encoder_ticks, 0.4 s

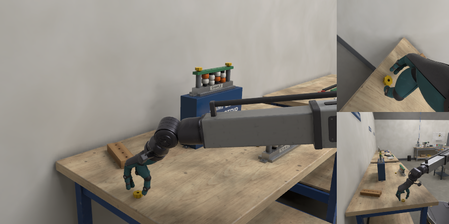R joints -38 81 239 -18 -47 31, 714 480 32, 0 0 -100, 96 26 0, 44, tips 15 18 122, 23 77 123, 6 77 123, -8 31 78, -18 32 70. Torso joints 697. Base. Camera -78 921 526, 79 -55 -27, -58 -82 0
1618,2968,239,1840,1510,2401,44,15,18,122,23,77,123,6,77,123,-8,31,78,-18,32,70,697,0,0,2048

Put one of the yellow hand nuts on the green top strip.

1618,2955,241,1837,1523,2406,22,15,31,122,23,67,123,6,67,123,-8,31,77,-18,32,70,697,0,0,2048
